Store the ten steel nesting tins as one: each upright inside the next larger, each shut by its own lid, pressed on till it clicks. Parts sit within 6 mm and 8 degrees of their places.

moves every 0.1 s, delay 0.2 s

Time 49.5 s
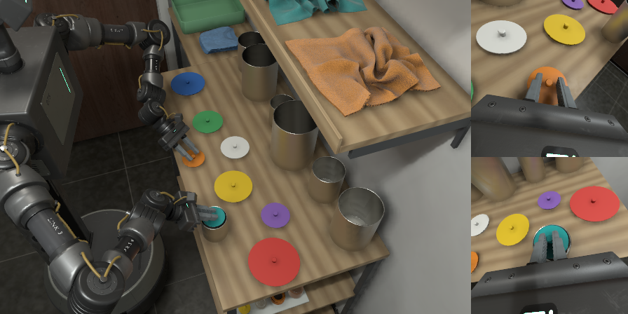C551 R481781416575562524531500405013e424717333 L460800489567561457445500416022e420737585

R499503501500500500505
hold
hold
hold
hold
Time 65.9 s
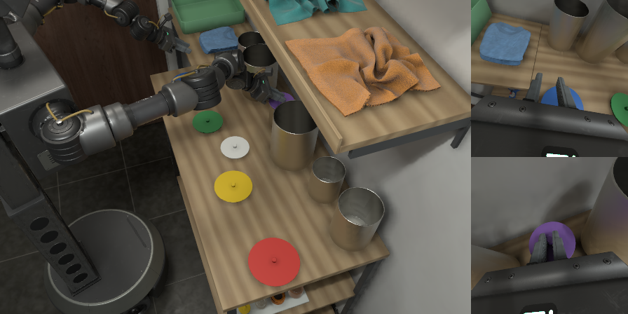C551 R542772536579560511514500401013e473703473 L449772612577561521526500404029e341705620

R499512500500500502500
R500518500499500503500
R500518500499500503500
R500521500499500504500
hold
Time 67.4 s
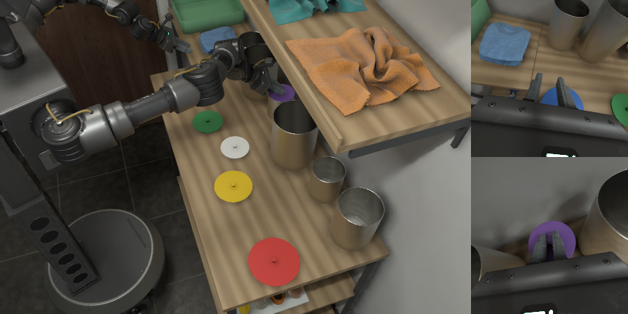C551 R540759535578561511514500401013e475696470 L449772612577561521526500404029e341705620

R485441491e499457487
R477443485500499499500e496452484
R469448479500498499500e492445483
R463457470500498499500e490443476
R462467463500498500500e487443472
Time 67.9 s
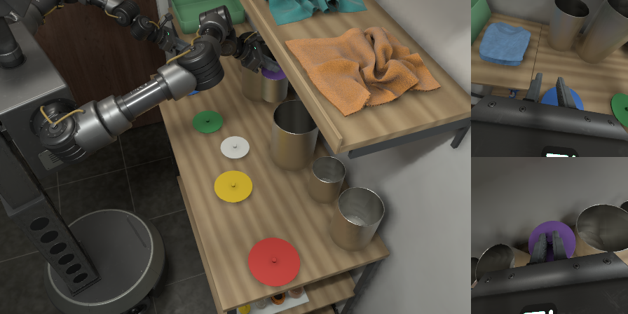C551 R531731530579561513516500401013e475675464 L450773612577561521526500404029e341705620

R464480454500498500500e486447468
R469489448499498500500e484451466
R475496442499498500500e485457462
R482499440499498500500e492471457
R491501437500498500500e501485446
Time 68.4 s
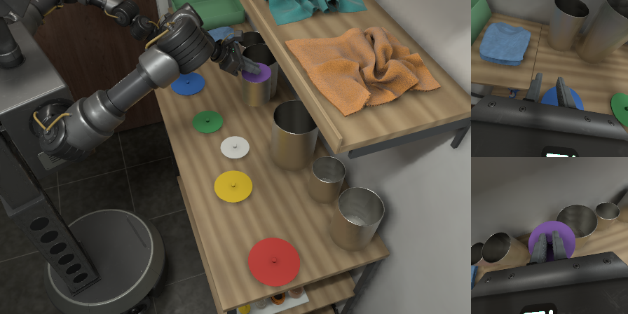C551 R515720511578560516521500402013e470649450 L449772612577561521526500404029e341705620

R500502437500498500500e507497437
R510502438500498500500e511509429
R517502440500498500500e512522421
R524503444500497500500e509531418
R529505449500497500500e507543418
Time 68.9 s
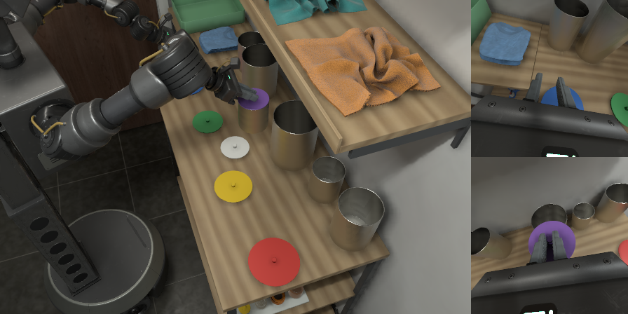C551 R514721481577560519524499403013e470643423 L449772612577561521526500404029e341705620

R537507454500497500500e504553423
R542510459501497500500e500560431
R548512465e497553449
R551514472500498499500e497545465
R554515481500497499500e500535481
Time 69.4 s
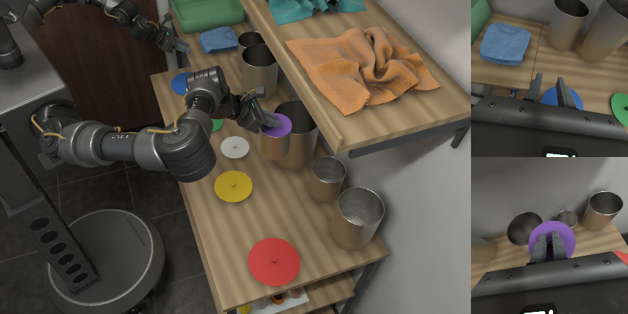C551 R531725458576561523529500404013e473665386 L449772612577561521526500404029e341705620

R555517489500497499500e504525495
R556519497500497499500e509514510
R555521503500497499500e513509521
R549519508500497499500e515506527
R539515511
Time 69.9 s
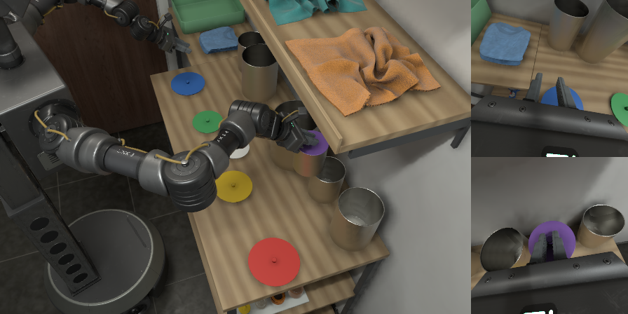C551 R558734450575561526533500406013e474680378 L449772612577561521526500404029e341705620

R526510511501498499500
R517506510
hold
R502499505
hold
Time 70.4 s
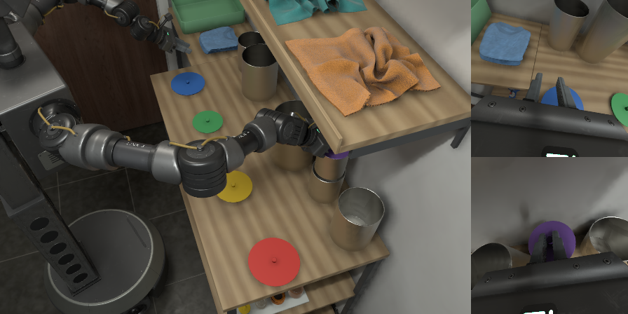C551 R573741454575560528535500406013e480684388 L449772612577561521526500404029e341705620

hold
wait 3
R499498501
hold
R499497501
hold
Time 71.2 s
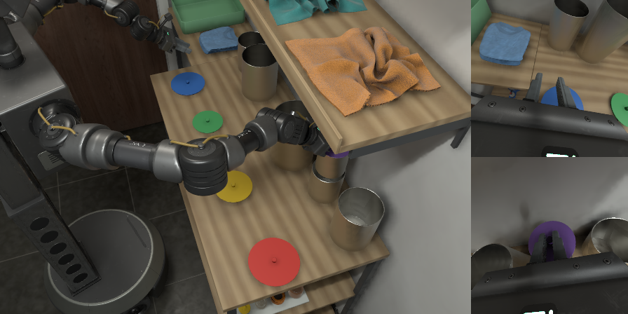C551 R574741454575560528536500407013e480684390 L449772612577561521526500404029e341705620

hold
R499499500
R499501500
R498504499499500499500
R498506499
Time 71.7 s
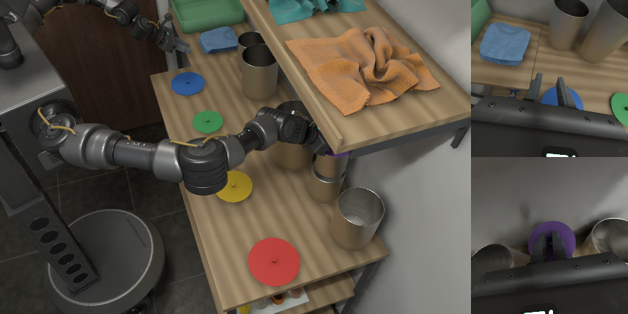C551 R574741455575560528536500407013e481683390 L449772612577561521526500404029e341705620

R498506499
R499509500
R500514500
R500525500
R499538500
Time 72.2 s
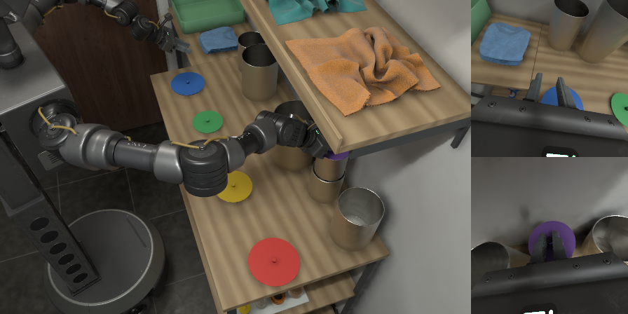C551 R573745455575560528536499407013e481685390 L449772612577561521526500404029e341705620

R499548500
R499551500
R499546500
R498536500
R499523499
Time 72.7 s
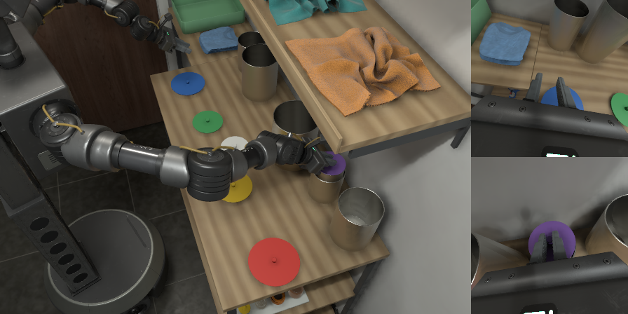C551 R573765455575560528536499407013e483694392 L449772612577561521526500404029e341705620

R499512500
R499505500500500500510
R499501500500500500505
hold
hold
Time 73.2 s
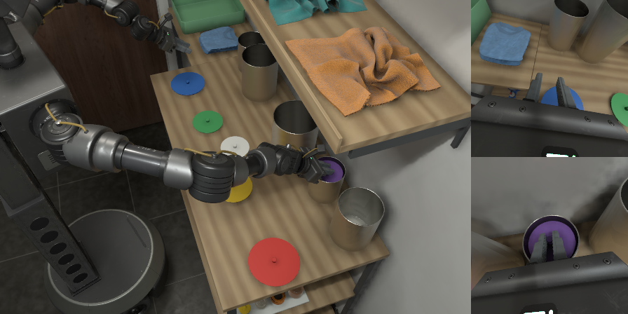C551 R573774455575560528536499407020e483700395 L449772612577561521526500404029e341705620

hold
hold
R500493500
R500481500
R494473500500499500511
R483474499501498500500
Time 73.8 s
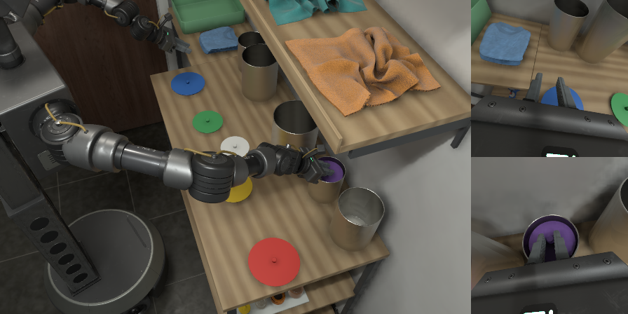C551 R573774454575560528536499407018e483700395 L449773612577561521526500404029e341705620

R467483498501496499500
R452491499501493498500
R441499502501491498500
R438504507502491498500
R438509513502491498500
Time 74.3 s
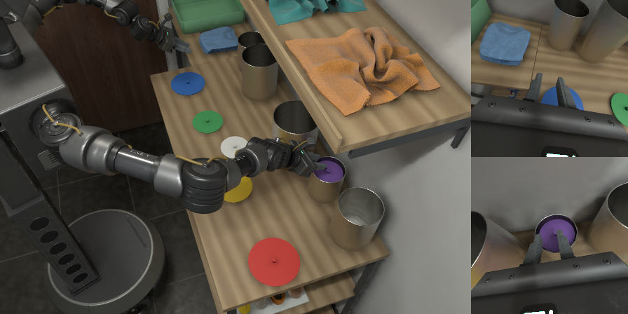C551 R562764454574559532540499408029e479696383 L449773612577561521526500404029e341705620

R440513518502491498500
R442516523502491498500
R445517527502491498500
R448518533502491498500
R451519538502491498500
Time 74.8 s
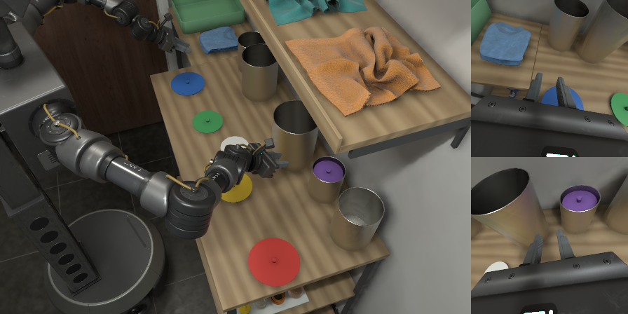C551 R533768461571555544553500415029e473700372 L449772612577561521526500404029e341705620

R456521543502491498500
R460523546502491498500
R465525549502491498500
R469526550502491498500
R474526548502492498500e510531546
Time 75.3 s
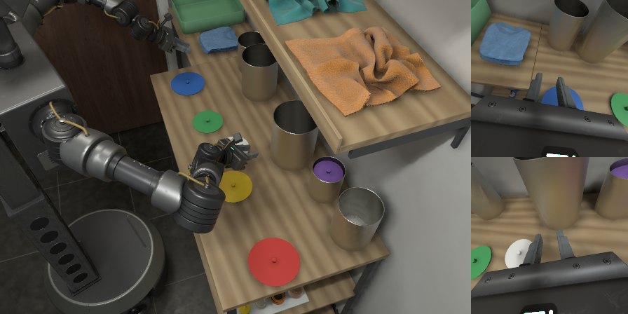C551 R510778479565551556565500424029e478710382 L449772612577561521526500404029e341705620

R480523541502493498500e507525542
R486518531501495498500e504518532
R490513522501496499500e501515522
R494510513
R497510506
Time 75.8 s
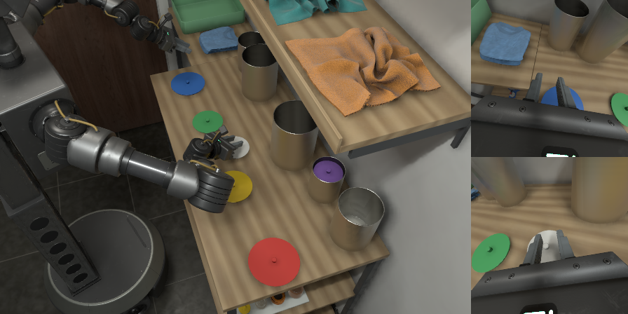C551 R498790500559548565574500433029e482723402 L449773612577561521526500404029e341705620

R500509502
R501507500
R500505500
hold
hold
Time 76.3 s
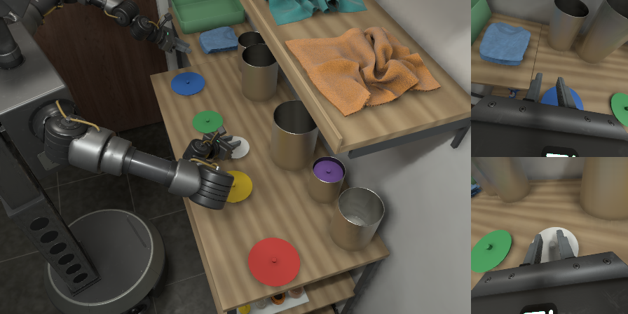C551 R497794504558547566575500434029e482728406 L449772612577561521526500404029e341705620

hold
hold
hold
R501500499
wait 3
R500506499
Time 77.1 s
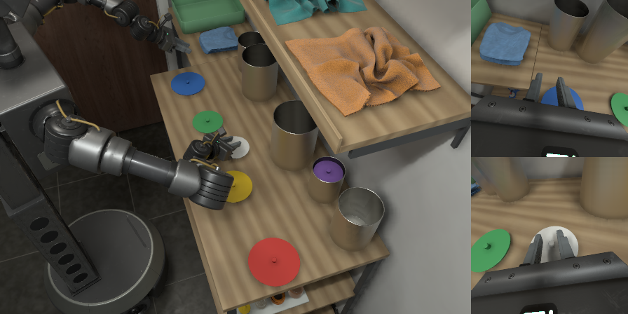C551 R497795504558547566575500434029e481728406 L449772612577561521526500404029e341705620

R500511499
R500512499
R500508500
hold
R500502500
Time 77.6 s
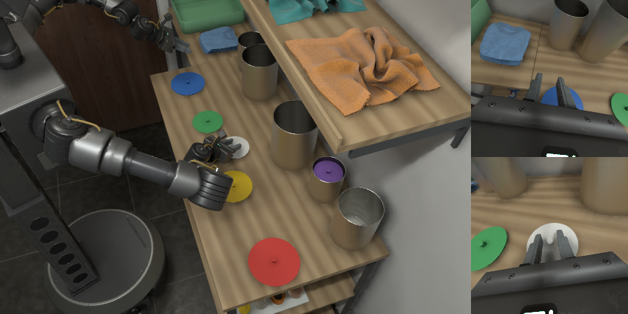C551 R497799503558547566575500434029e481730407 L449772612577561521526500404029e341705620

hold
R500500500500500500471
hold
hold
hold
hold
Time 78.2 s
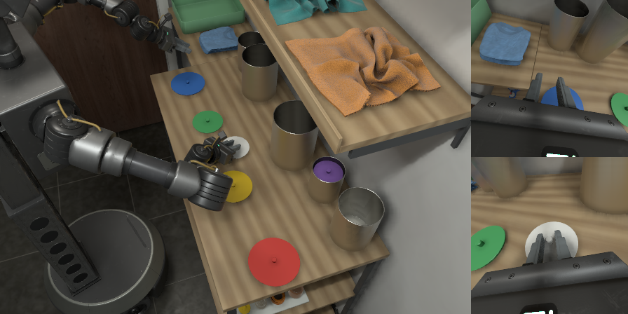C551 R497799503558547566575500434015e481731407 L449772612577561521526500404029e341705620

hold
R498495496
R495486490500501500500
R492477478500503500500
R491472464500505500500
R496472453500506500500
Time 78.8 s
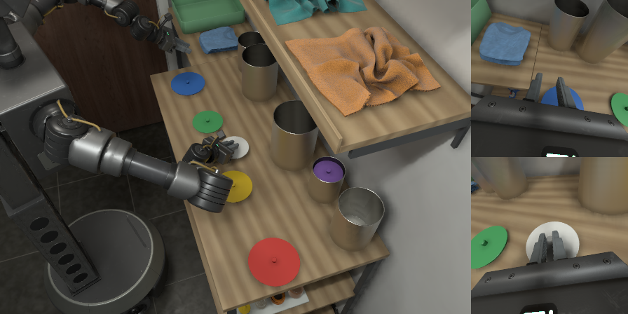C551 R496796501559548566575500433013e481730405 L449773612577561521526500404029e341705620

R505474448500507500500
R516475448501507499500
R524476450501507499500
R530477453500507500500
R535477457500507500500
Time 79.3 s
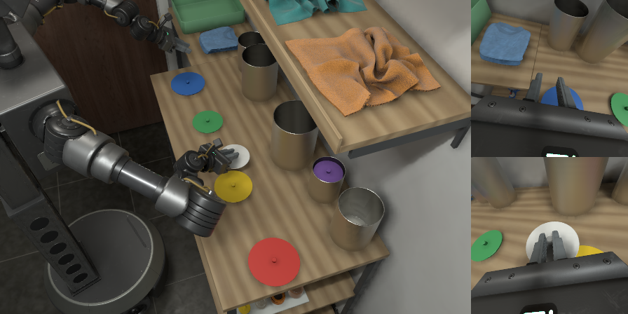C551 R498783478565547559567500426013e476722385 L449772612577561521526500404029e341705620

R539478460500507500500
R542478463500507500500
R545477466500507500500
R548477470500507500500
R550478474499507500500
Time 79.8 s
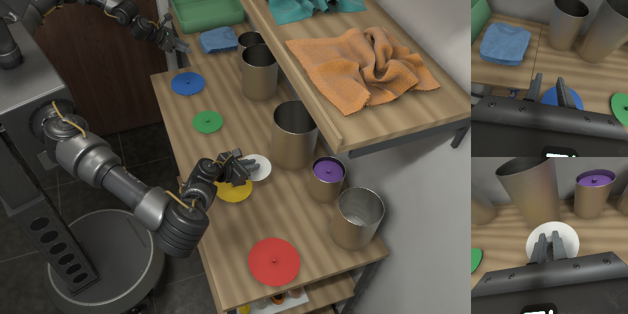C551 R516772459572547552558500419013e467709365 L449772612577561521526500404029e341705620

R552480479499507501500
R554482483500508501500
R556485489500508500500
R557491497500508500500e521494526
R557496507500507500500
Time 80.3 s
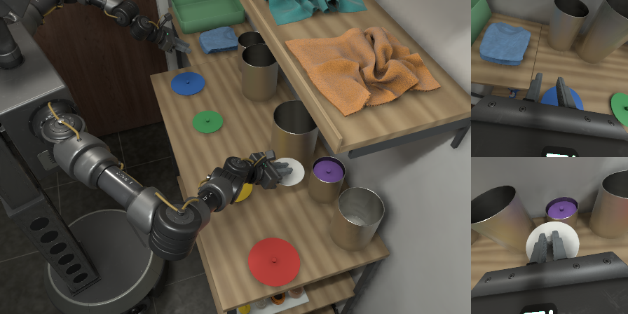C551 R541763447577547542548501412013e465703362 L449772612577561521526500404029e341705620

R551502515500507500500
R540507521499506499500
R527509522499505499500
R516509518
R508508511500502500500
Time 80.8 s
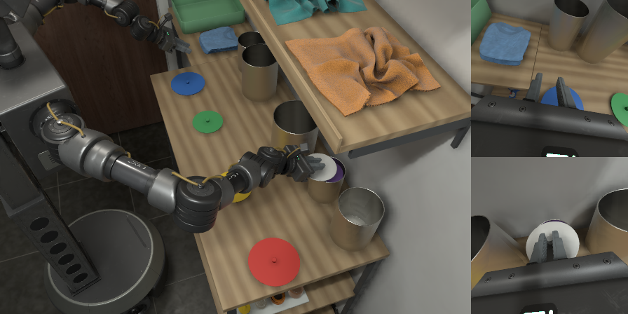C551 R565763452582547533538500407013e476702377 L449772612577561521526500404029e341705620

R503507505
R500506502
R499504500
R500502500
hold
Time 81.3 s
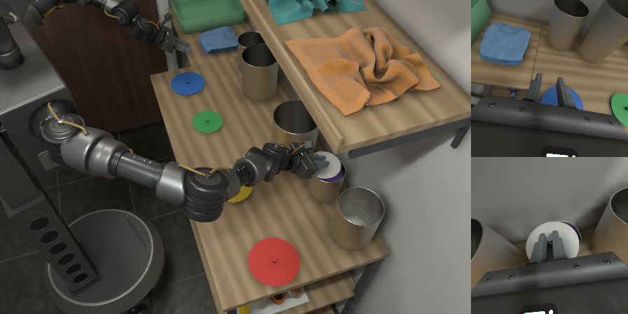C551 R569766456582547531535500406013e480705385 L449772612577561521526500404029e341705620

hold
hold
R507501497
R514502495
R514503495
R508503498
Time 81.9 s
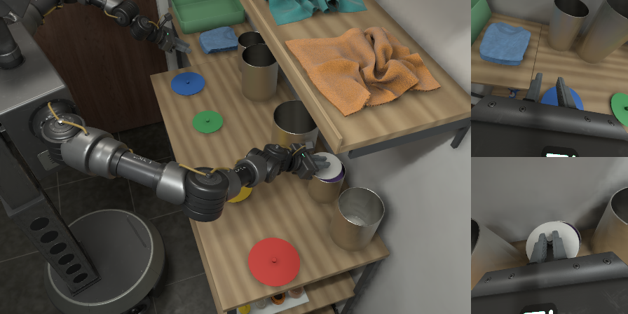C551 R570767456582547531536500407013e480705386 L449772612577561521526500404029e341705620

R502504499
R500506500
R500513500499500501500
R500519500499500503500
R500521500499500504500
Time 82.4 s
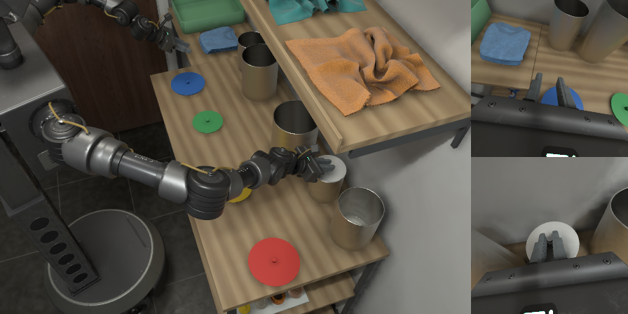C551 R573769455582547531536500407013e481706388 L449772612577561521526500404029e341705620

R500523500498500505500
R501523500
hold
hold
hold
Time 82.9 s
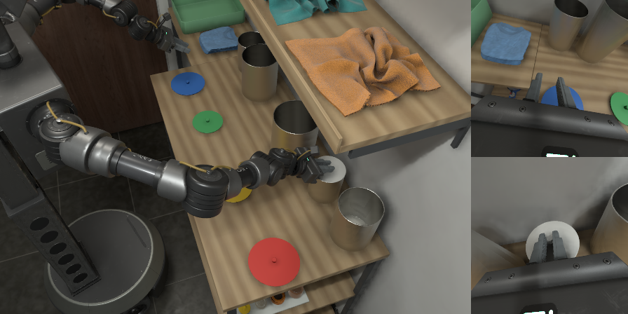C551 R573771455583547531534501406013e481708390 L448772612577560521526500404029e341705620

R492502496498500502500
R483484492499501500500e492486478
R472468487500502500500e486480465
R466453485501502498500e483478463
R459450484501502498500
R460452484501502499500
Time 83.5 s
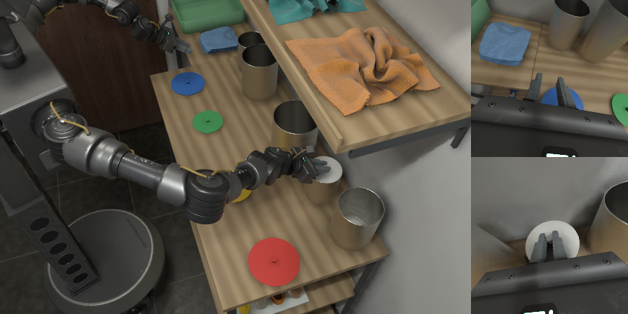C551 R569767452582549529533500406013e479704383 L450773612576561521526500404029e341705620

R462456484501502499500
R463459483500502500500
R462458483500502499500
R461455484501503499500
R461455484501503499500
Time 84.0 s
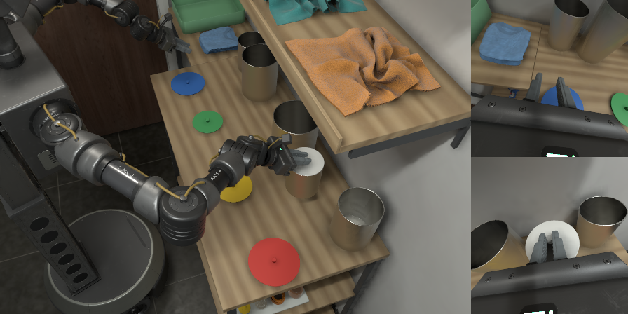C551 R549746444584548526530500405013e468697366 L449773612577561521526500404029e341705620

R461456485
R462457483500502500500
R463459484500503499500
R473468487500503499500
R483479492
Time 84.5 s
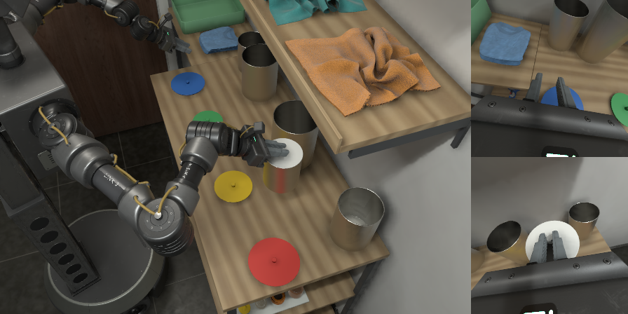C551 R530726436584548524527500404013e461693358 L449772612577561521526500404029e341705620

R490487495
R492489497500501499500e499490501
R492490497e497486499
R490488496e493481496
R489488496e492481496
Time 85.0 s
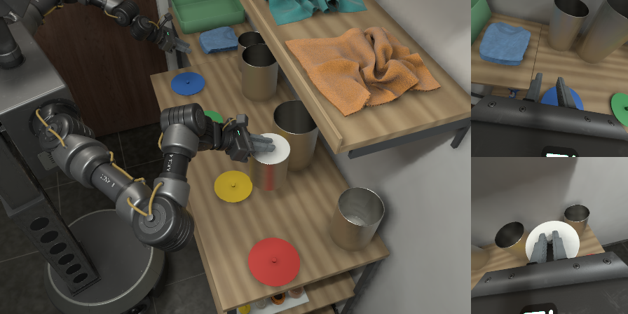C551 R522717432585548522524500403013e461690358 L449773612577561521526500404029e341705620

R490488496500501500500e493480497
R494492497e496487499
hold
hold
R499499500500500499500
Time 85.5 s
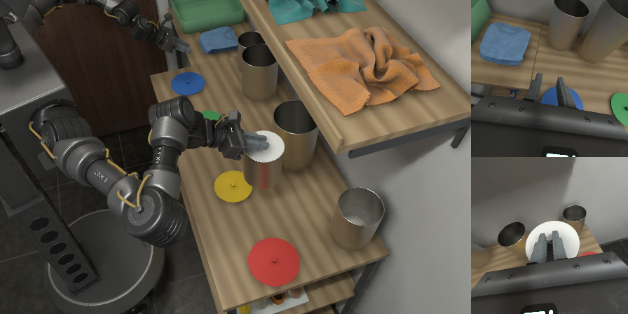C551 R518712430585548521523500403013e458681357 L449772612577561521526500404029e341705620

R499498500
hold
B500500504
B500500514
B500500527
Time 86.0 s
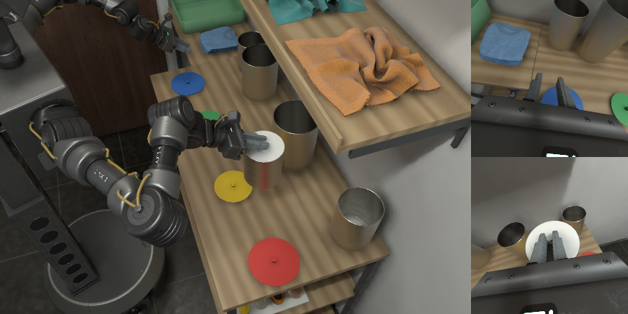C551 R518712430586547521523500403013e458681357 L449772612577561521526500404029e341705620

R499498502 L498500502 B500500540
B500500551
R498498503 L497500502 B500500561
B500500569
B500500574
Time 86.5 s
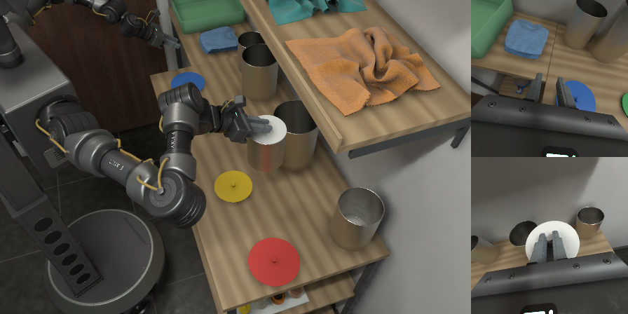C551 R521712449583547530534500406013e469681370 L433772623574561529537500407029e324705619

R499498501 B500500578
L499500500 B500500581
B500500581
B500500577
B500500572
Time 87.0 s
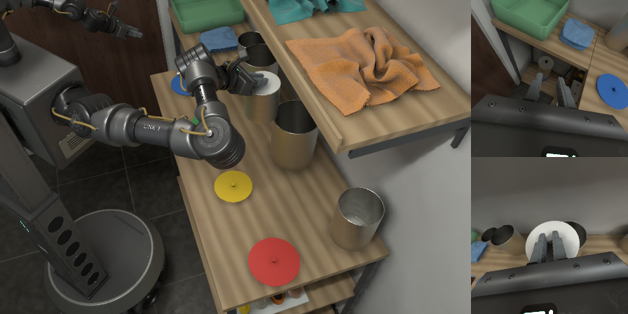C551 R518712498572547551557500418013e490680408 L387772642563561548560500420029e283705609

B500500566
B500500556
R500499498 B500500546
B500500535
L501499499 B500500522
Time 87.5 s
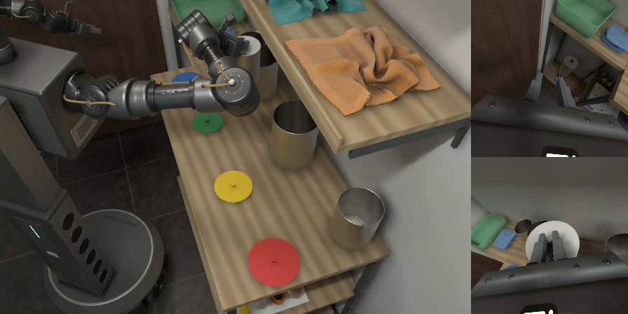C551 R504712542557547567576500435013e500680447 L342773648550561562578500437029e249706590

R500499497 L502499499 B500500510
R501499497
L502499500
hold
hold
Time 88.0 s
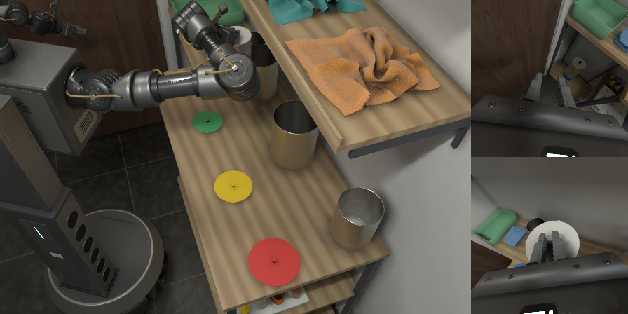C551 R498712553552547571581500441013e501681458 L329773647545561566582500443029e241706583

hold
hold
hold
R502499512500497500500
R503500527500493500500
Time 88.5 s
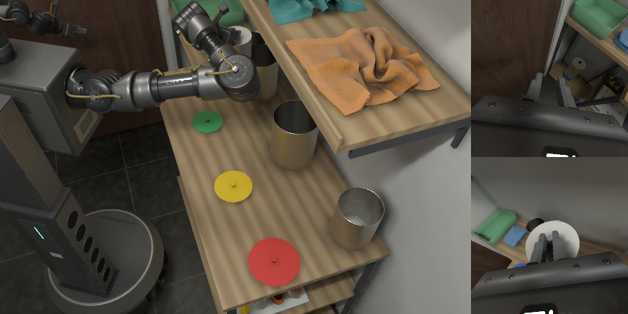C551 R499712553552547571580500441013e501681458 L329772648545561566582500443029e241706584

R505501545500488500500e503513506
R507502555500485500500
R509502560501484500500
R509501561501483499500
R507502561501482499500
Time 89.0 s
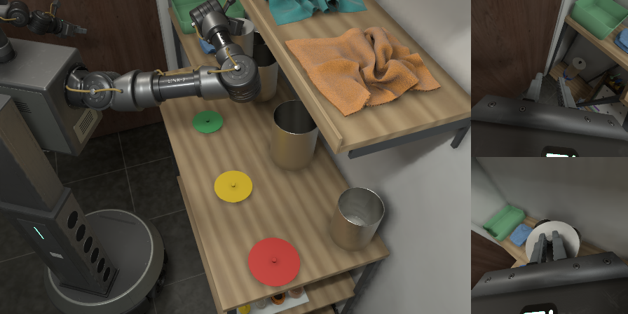C551 R501713571540549577589500454013e501684461 L329772648545561566582500443029e241705584

R506503560501481499500
R504505560502480499500
R503507558502480499500
R499511554501479500500
R494515551501481500500
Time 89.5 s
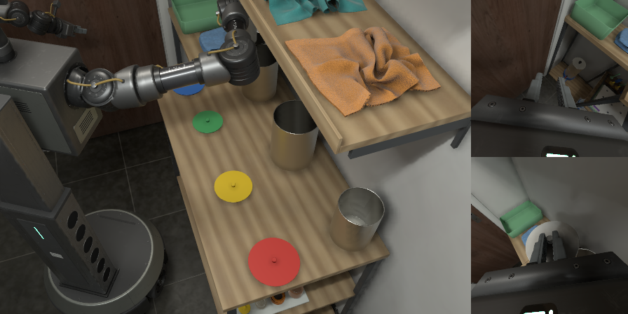C551 R505716600515548586599500483013e501681476 L329772648545561566582500443029e241705584

R487516551501490499500
R483515552501501499500
R486508550501511499500
R492503546501517500500
R499498538501520500500
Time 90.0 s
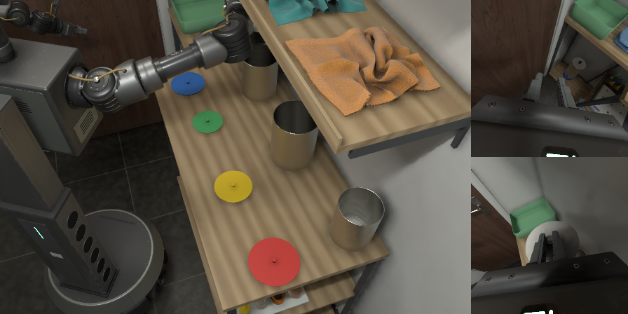C551 R501724626501548588600500499013e495682499 L330772648545561566582500443029e241705584

R503498530500521501500
R506498522500521500500
R507498516501521500500e476495532
R509499509501521500500
R510499504501521500500
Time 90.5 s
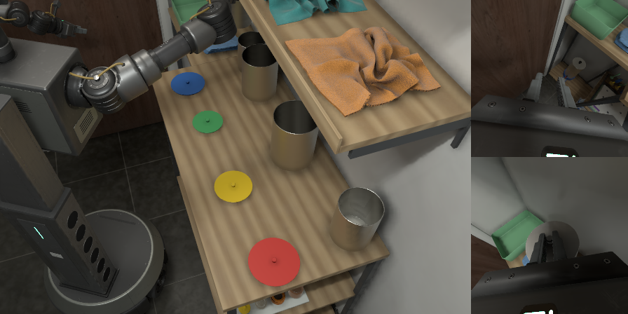C551 R502725642529548583594500467013e484681521 L330772648545561566582500443029e241705584

R512501496500521500500
R512503490500521500500
R513503482501521500500
R513505476501521500500
R514506469501521500500
